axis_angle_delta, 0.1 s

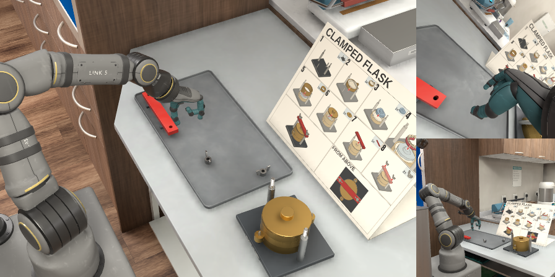R 439 199 97, 0 -1 -100, 99 -14 0, 29, tips 13 11 105, 13 68 106, 5 37 62. Base. Camera 27 -698 1038, 32 62 -72, 89 -46 0

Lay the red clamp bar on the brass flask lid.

position: -1.2 7.0 -1.9; rotation: 0.13 0.04 0.99 4.5; thumb: 0.0 -0.1 0.0; index: 0.0 0.0 0.0; middle: 0.0 0.0 -0.1
